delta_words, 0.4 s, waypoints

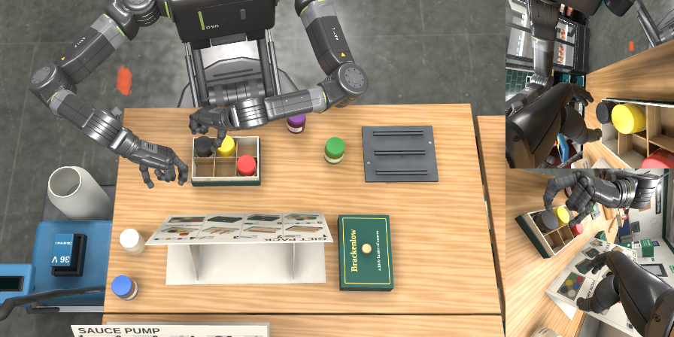R -285 1359 521, 8 87 -49, 99 0 17, 60, tips 15 9 124, 24 84 125, 6 84 126, -10 40 66, -21 40 59. L -196 1415 665, -37 86 -34, 66 -1 -75, 57, tips 14 -10 125, 24 -82 126, 6 -82 125, -10 -42 58, -22 -41 52. Base. Camera 1530, -4 93 38, 100 5 0

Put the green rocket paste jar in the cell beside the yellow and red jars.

R right 14 down 2 away 4 tipaway 0t500500500i500500500m500500500r500500499l499500499 L right 90 up 30 near 10 ccw 13 open 4t501502500i500498500m500498500r500501505l501501504 B501500500
